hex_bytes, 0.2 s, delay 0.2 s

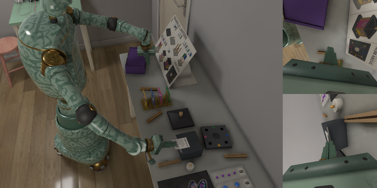R 118 1121 676, 93 30 21, -29 95 -7, 0. L 0 1058 1254, 7 100 -2, 99 -7 -11, 0. Base. Camera 1986, -3 73 68, 100 4 0

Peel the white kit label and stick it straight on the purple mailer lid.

76970B75280281C809FFB800800800800800800FFF800800800
